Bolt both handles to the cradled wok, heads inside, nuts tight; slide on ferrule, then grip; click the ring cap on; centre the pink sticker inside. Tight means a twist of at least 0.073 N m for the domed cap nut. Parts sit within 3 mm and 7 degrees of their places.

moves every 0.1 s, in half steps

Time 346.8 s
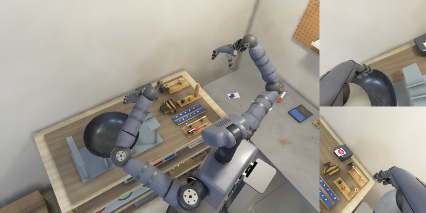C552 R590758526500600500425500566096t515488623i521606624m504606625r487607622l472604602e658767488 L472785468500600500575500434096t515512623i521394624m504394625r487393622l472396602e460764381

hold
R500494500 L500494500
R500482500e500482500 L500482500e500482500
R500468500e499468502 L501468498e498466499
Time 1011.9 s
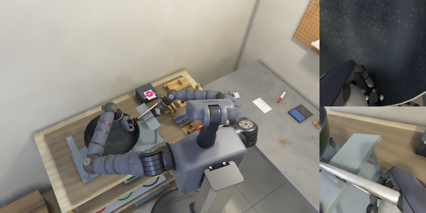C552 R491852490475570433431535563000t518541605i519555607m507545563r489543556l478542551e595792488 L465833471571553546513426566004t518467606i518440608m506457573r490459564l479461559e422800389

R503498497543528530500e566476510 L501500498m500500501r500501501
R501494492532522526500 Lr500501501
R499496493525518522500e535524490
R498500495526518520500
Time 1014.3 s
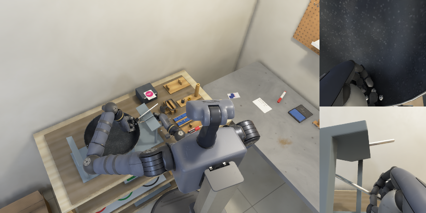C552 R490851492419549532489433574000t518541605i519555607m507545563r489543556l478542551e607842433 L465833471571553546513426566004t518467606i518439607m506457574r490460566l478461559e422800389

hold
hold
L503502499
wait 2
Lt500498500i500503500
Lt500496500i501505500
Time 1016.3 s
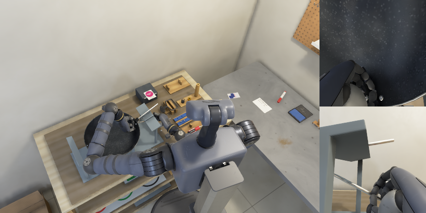C552 R490851492419549532489433574000t518541605i519555607m507545563r489543556l478542551e607842433 L466833471571553546513426566000t517464605i519446608m507456567r490459560l479460554e422800389

R500496500490494493500 L502500501507504503500m500499499r500499498l500499499
R498496499480488486500e523478561 L502500501514508508500
R498496499476484485500 L502502501517510512500
R500498500474482484500 L502502501515510511500
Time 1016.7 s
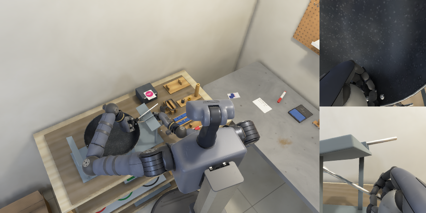C552 R490851492421558520479444580000t517541605i519555607m507545563r489543556l478542551e611838444 L465833471571553547520422559000t517464605i519446608m507456566r490458558l478459553e421799387

R500498500475482482500 L502502501515510511500
R498496499472482479500 L502502501517512512500
R498496499467478476500 L502502501522514514500
R498496499461474474500 L502502501526516516500
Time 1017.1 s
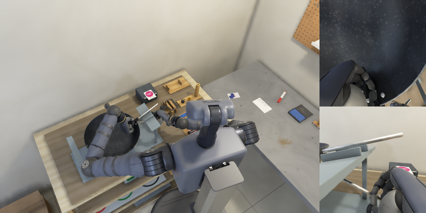C552 R490852491430571495460466585000t518541605i519555607m507545563r489543556l478542551e614824465 L465833471570554548532417546000t517464605i519446608m507456566r490458558l478459553e420799384

R497498501460472473500e482374613 L502502501525516518500
R499496502463476475500 L502502501521514516500
R502496505470482478500 L500500500517512512500
R501498503473484481500 L500500500516510509500
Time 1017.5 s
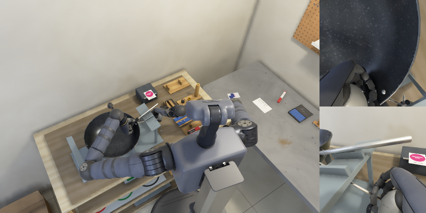C552 R490852490447577465442497581000t518541605i519555607m507545563r489543556l478542551e609800484 L465833471569554549546416528000t518464606i519446608m507456566r490458558l478459553e419797380

R501498503475484482500 L500500500515510511500
R503498503477484483500e463426529 L502500501515510511500
R502500505475486482500e467462514 L500500500517510512500
R500500504469482477500e463506499 L500500500520512514500i501504497
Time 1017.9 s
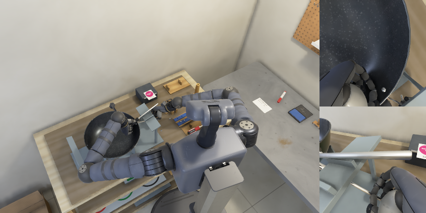C552 R491852490462576447434519573000t518541605i519555607m507545563r489543556l478542551e602786490 L465834471568554550554417515000t518464606i519446608m507456566r490458558l478459553e419797377

R499498502461476474500 L500500500524514515500
R497498497459472475500 L500500500524516515500
R495498496464476477500e428524485 L500500500522514514500
R497498497472482483500 L500500500517510512500
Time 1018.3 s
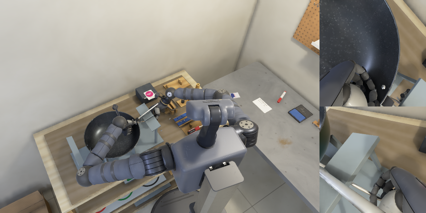C552 R492852490487562423430549551000t518541605i519556607m507545563r489543556l478542551e589791488 L465834472568553551564423495000t518464606i519446607m507456566r490458558l478459553e418795371

R499498497478486486500 L503500499513508510500
R500498500482488487500 L502500501512506508500
R498498499483488488500 L502500501510506507500e495490491
R498500499483488488500 L502500501510508507500
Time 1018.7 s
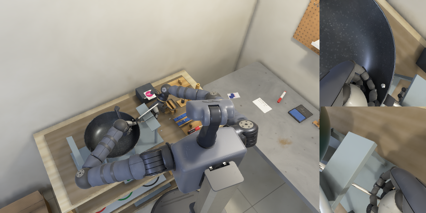C552 R492851489501550414431563536000t518541605i519556607m507545563r489543556l478542551e577792485 L465834472567552553568429484000t518464605i519446607m507456566r490458558l478459553e417793369

R497500501482488487500 L502500501512508508500
R498500499482488487500 L503500499512506508500
R499498497 L503500499506504505500
R499498497496498498500
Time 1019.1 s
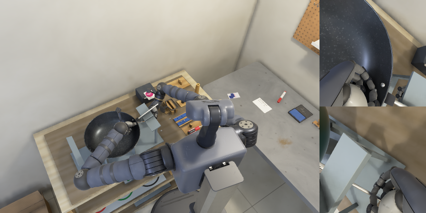C552 R492851489511539409434572523000t518541605i519556607m507545563r489543556l478542551e561791478 L465834471567552553571433476000t518464605i519446607m507456566r490458558l478459553e417792367

hold
hold
hold
L500500500473482481500t499498500i501504499
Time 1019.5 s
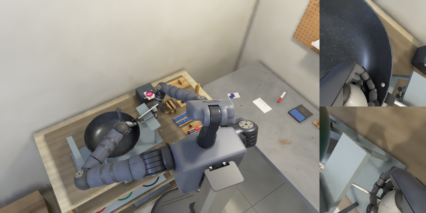C552 R493851489512538408434572522000t518541605i519556607m507545563r489543556l478542551e560791477 L465834472567552553571434476000t518464605i519446607m507456566r490458558l478459553e417792367

L501500498443462461500t499499500i500501500
L503498499428454450500t500501500i500499500
R499500502502500501500 L503498499428456450500t501502500i500497500
R501502503509504504500 L502496501447468463500t501504501i499496500
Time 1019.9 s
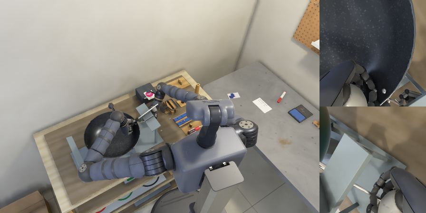C552 R492851489512539409434572522000t518541605i519556607m507545563r489543556l478542551e560791477 L465834471569553549544416530000t517465606i519445608m507456566r490458558l478459553e419797380

R502500501516510509500 L502496501469480477500t501503500
R504498500517512512500 L503496499478486486500t500501500i499496500m500501502r500500502l500500502
R504498500518512515500 L503496499480488486500t500499500m500500502r500502503l501502503
R503498499518514515500e568496524 L500498500480488486500m500500502r500503504
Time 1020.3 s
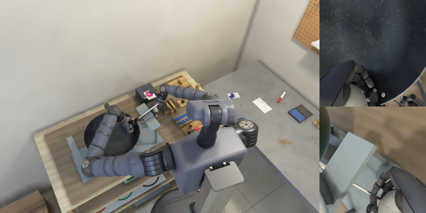C552 R492851489501551414431563536000t518541605i519556607m507545563r489543556l478542551e577792484 L465833471570553547527419551004t518467606i518440608m507456567r490459560l478460555e420799385

R501500498517514512500 L498500499480488486500m500500502r500502503l500501504
R500500500517512512500 L500500500480488486500m500500502r500500502
R501500498521514516500 L502500501483488488500m500500502r500500502l500500502
R503498499531520523500 Lm500500502r500500502l501500501
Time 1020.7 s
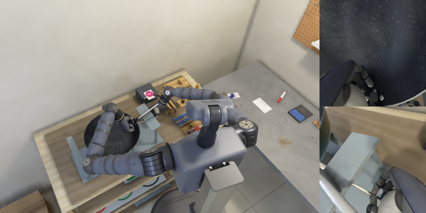C552 R492852489487562422430549551000t518541605i519556607m507545563r489543556l478542551e589791488 L465833471571553546514425565004t518467606i518440608m507456570r490460563l478461559e421800388

R504498500540526527500 L501498498m500500502
R503498499541528530500e560466514 L501498498500500500500m500500502r500499501l500500501
R500498496532522526500 Lm500500502r500499501
R499496493526516520500e528494502 Lm500500502
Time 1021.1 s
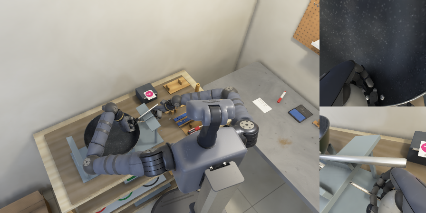C552 R491852490462576447434518573000t518541605i519556607m507545563r489543556l478542551e602786490 L465833471571553546513425565003t518467606i518440608m507456572r490460565l479461560e421800388

R498498495522516519500 Lm500500502
R499500497522516519500
R502498501523516517500
R502498501525516518500
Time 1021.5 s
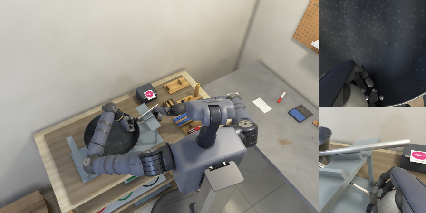C552 R491852490447577465442497581000t518541605i519556607m507545563r489543556l478542551e609798485 L465833471571553546513425565003t518467606i518440608m507456574r490460566l478461560e421800388

R498500499530520522500e526598437
R499502497536524527500
R501500498540526529500
R501500498539526526500
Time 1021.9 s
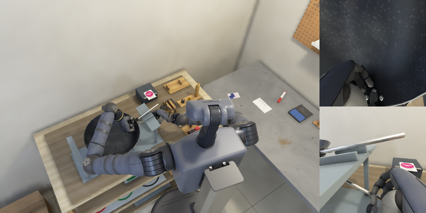C552 R490852491430571494459467585000t518541605i519556607m507545563r489543556l478542551e614821468 L465833471571553546513425565003t518467606i518440608m507456574r490460566l478461560e421800388

R501502498533524524500e492586391 L502500501
R501502498530520522500 L502502501
R498502499530518522500
R500504500529520519500e469552398 L504502502
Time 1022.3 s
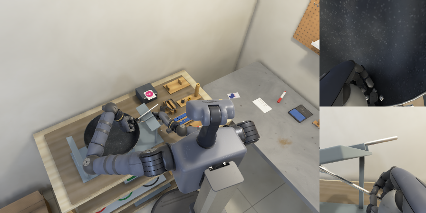C552 R490851492420557521480442579000t518541605i519555607m507545563r489543556l478542551e611837445 L465833471571553546513425565003t518466606i518440607m507456574r490460566l478461560e421800388

R502502496522516514500 Li500499500
hold
Li500499501
R499500502502500501500 Lt499501501
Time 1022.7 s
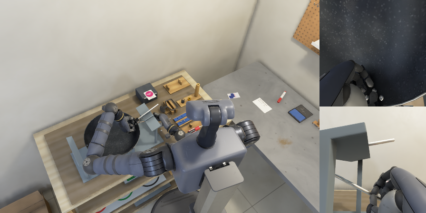C552 R490851492419549531489434574000t518541605i519555607m507545563r489543556l478542551e608841436 L466833471571553546513425565003t518466606i518440607m507456574r490460566l478461560e422800389

hold
Li499499501
Li499498501
hold
Lt500496500i500504500
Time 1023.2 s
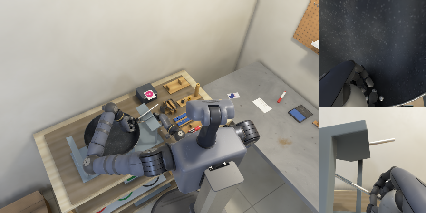C552 R490851492419549532489434574000t518541605i519555607m507545563r489543556l478542551e608841436 L465833471571553546513425565004t517467606i518440608m507456574r490460566l478461560e422800389

hold
Lt501500500i501505500
Li501505500
Li501505500
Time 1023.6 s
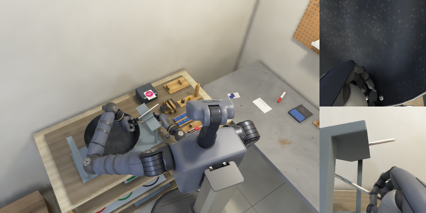C552 R490851492419549532489434574000t518541605i519555607m507545563r489543556l478542551e608841436 L466833471571553546513425565000t517465606i519445608m507456574r490460566l478461560e422800389

Li499500500
Lt500497499i500501499m500500499r500500499l500500499
Lt500496498i500502498m500500497r500500497l501500497
Lt501495498i501503498
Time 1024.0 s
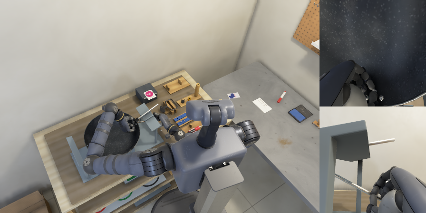C552 R490851492419549532489434574000t518541605i519555607m507545563r489543556l478542551e608841436 L466833471571553546513425565000t517465606i519446607m507456573r490460564l479461559e422800389

Lm500500497r500500497l501500497
Lt500497500m500500497r500500497l500500498
Li500503499m500500497l500500498
Lm500500497r499499498l500499498
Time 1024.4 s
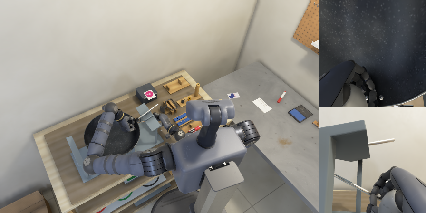C552 R490851492419549532489434574000t518541605i519555607m507545563r489543556l478542551e608841436 L466833471571553546513425565000t517464605i519447607m507456569r491460561l479461555e422800389

Lm500500497
Lt501496499r500499499
R500498500494496495500 L500502500504502502500
R500496500483488488500e519480550 L500502500510506507500r500499499l500499499
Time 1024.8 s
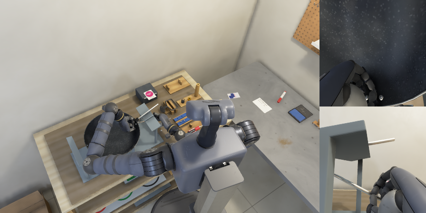C552 R490851492419551530487435575000t518541605i519555607m507545563r489543556l478542551e609841437 L466833471571553546514425564000t517464606i519447608m507456566r490459559l479460554e422800388

R499496502474484484500 L500502500515510511500
R499498502471482481500 L502502501517512512500
R498498499471480481500 L502502501518512513500
R498498499468478479500e512420609 L501502498520512514500
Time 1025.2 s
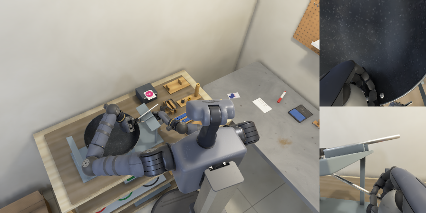C552 R490852492424565509470453583000t518541605i519555607m507545563r489543556l478542551e614831456 L465833471570553547525419553000t517464606i519447607m507456566r490458559l478459553e421799386

R498498499463476475500 L501502498521514516500
R500496500460474473500 L502502501523516517500
R500498500460474473500 L502502501526516516500
R499496502467478476500 L502502501522514514500
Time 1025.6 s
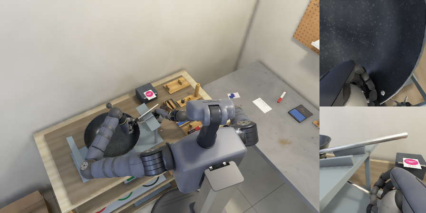C552 R490852490439576476448485584000t518541605i519555607m507545563r489543556l478542551e612809478 L465833471569553549540416535000t518464606i519447607m507456566r490458559l478459553e419797381

R499494502473484481500 L502502501517510512500
R500496500476486485500 L502502501513508510500
R498496499476484485500e457404542 L502502501513508510500
R499496502477486483500 L502502501514510508500
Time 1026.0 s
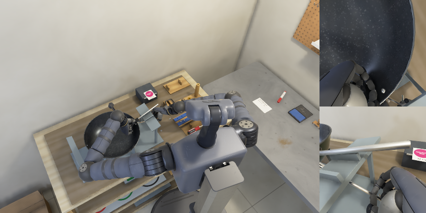C552 R491852490454577456438507578000t518541605i519556607m507545563r489543556l478542551e605789489 L465833471568554550550416522000t518464606i519447607m507456566r490458559l478459553e419797378

R498496504479486484500e456438520 L502502501514510508500
R498498504475484482500e468490503 L502500501515510511500
R499498502468480479500e468528492 L502500501519512515500
R500500500462478476500 L502502501521514516500
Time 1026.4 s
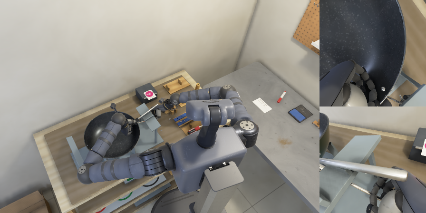C552 R491852490471572437432530567000t518541605i519556607m507545563r489543556l478542551e597784491 L465833471568553550558419508000t518464606i519447608m507456566r490458559l478459553e418796375

R499500497462476476500 L500502500522514514500
R498498499470478480500 L500502500518512513500
R498498499476484485500 L500500500515508511500
R498498499480488486500 L502500501514508508500
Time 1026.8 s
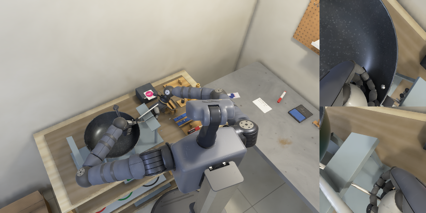C552 R492851489492558419430554546000t518541605i519556607m507545563r489543556l478542551e585789488 L465834472567553552566425491000t518463606i519447608m507456566r490458559l478459553e418794371

R499498497482488487500 L502500501512508508500
R498498499482488487500 L503500499510508507500
R498500499482488487500 L503502499512506508500
R497502501482488487500 L502502501512506508500
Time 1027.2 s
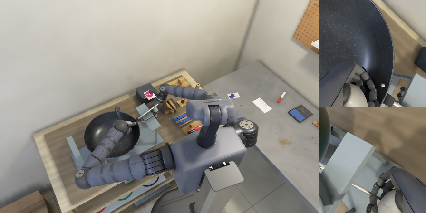C552 R492851489505546411432567531000t518541605i519556607m507545563r489543556l478542551e572790483 L465834472567552553569430481000t518463606i519446608m507456566r490458559l478459553e417793368

R498500499483490488500 L502502501510506507500
R499498497490494493500 L502502501506504505500
hold
R501500498 L504500500
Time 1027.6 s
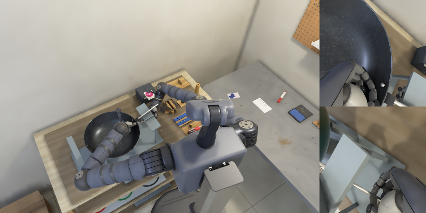C552 R492850489512538408435572522000t518542605i519556607m507545563r489543556l478542551e558790477 L464834472567552553571434475000t518463605i519446608m507456566r490458559l478459553e417792366

hold
hold
L502502501471482481500t500498499
L500500500442462458500t500499500i500501500e504518559
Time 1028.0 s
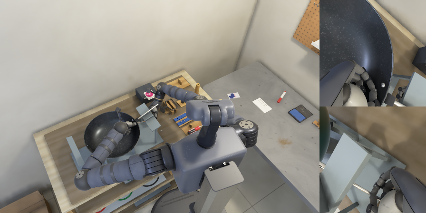C552 R493850489512539409434572522000t518542605i519556607m507545563r489543556l478542551e559790477 L465834471567552553568429484000t518463605i519446608m507456566r490458559l478459553e418793368

L502498501428454450500t500501500i500499500
R501502503502502501500 L503498499428456450500t500502500i500497500
R501502503508506506500 L503496499447466463500t500504501i499496500
R501500503515510511500 L503496499467480476500i499496500
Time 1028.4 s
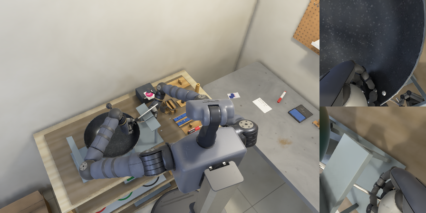C552 R492851489510541409434571525000t518541605i519556607m507545563r489543556l478542551e564790480 L465833471569553549538416539001t518466606i519444608m507456566r490458559l478459553e419797382

R504498500518512513500 L503496499476486485500t500503500
R503498499518512513500 L502496501478486486500t500500499i499497500m500500502r500500502l500500501
R501498498518512513500 L500500500480488486500i500497500m500500503
R501498498518512513500 L500500500481488485500t500498500i500498500m500500505l500500502
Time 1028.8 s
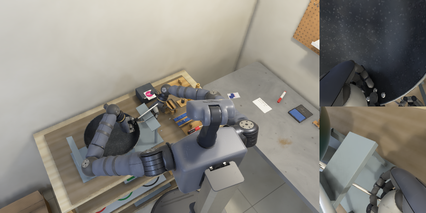C552 R492851489498554416430560540000t518541605i519556607m507545563r489543556l478542551e580790486 L465833471570553547523420556004t518467606i518440608m507456567r490458560l478459554e421799386

R503498499518514515500 L500500500481488485500r500500502
R502498501523516517500 L502498501485490489500
R502500501532520521500 Ll500501501
R503500499537524525500e566472514 L500498500498498499500r500501501
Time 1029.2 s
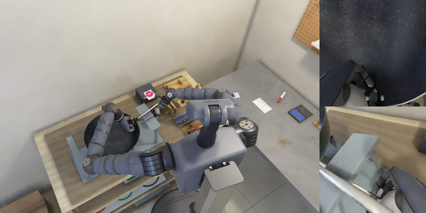C552 R492852490480567428430542558000t518541605i519556607m507545563r489543556l478542551e593788489 L465833471571553546513425565003t518466606i518439608m507456571r490458562l478459556e421799388

R502498496538526528500 L501500498
R502498496531522525500e530460511 Lr500501501l501500501
R501496494522514519500 L500500500r500500501l501500501
R498498495519512515500e535548485 Lr500500501
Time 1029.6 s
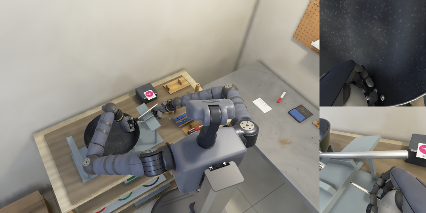C552 R491852490459576450435514575000t518541605i519556607m507545563r489543556l478542551e602782491 L465833471571553546513425565003t518466606i518439608m507456571r490459563l479460557e421800388

R499500497521514516500 Lm500500501r500500501l500501501
R500500500521514516500
R502498501521514516500
R500500500525516518500
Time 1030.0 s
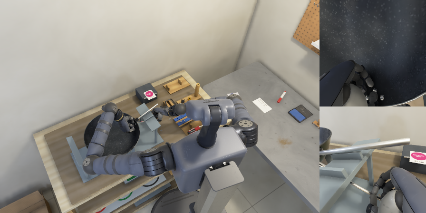C552 R491852490446577467443495582000t518541605i519556607m507545563r489543556l478542551e610799484 L465833471571553546513425565003t518466606i518439608m507456572r490460564l478461558e421799388

R498500499531522523500
R501500498538526528500e522620407
R501500498541526530500
R501500498536524527500
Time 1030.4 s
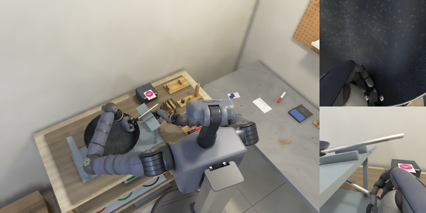C552 R490851491429570497461464585000t518541605i519556607m507545563r489543556l478542551e614823466 L465833471571553546513425565003t518466606i518439608m507456572r490460564l478461558e421800388

R501502498531522523500 L502500501
R499502497530520522500e481568395 L502502501
R499502497530518520500 L502502501
R501502498529518519500e470544410
